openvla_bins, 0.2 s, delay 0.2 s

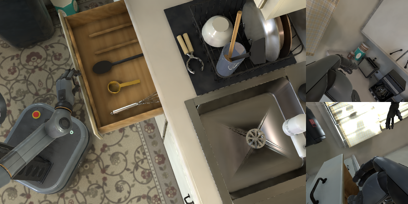R -310 -82 1311, 33 -38 86, -28 -91 -29, 30, tips 17 24 124, 26 70 125, 6 70 124, -15 70 121. L -448 -541 997, 93 24 29, -13 92 -36, 96, tips 17 13 122, 29 -106 124, 6 -107 125, -18 -107 121. Camera 1407, 0 -25 -97

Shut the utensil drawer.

124 147 152 136 139 133 80 128 128 128 128 128 128 128 128 128 128 128 128 128 128 128 128 128 128 255 128 128 128 128 128 128 128 128 128 128 128 128
